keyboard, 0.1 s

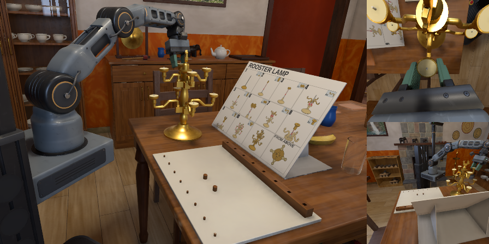R -10 159 1160, 16 94 -30, -87 -1 -49, 38. Base. Camera 1211, 1 35 94, 100 -4 0

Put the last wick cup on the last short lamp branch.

> f2 x10
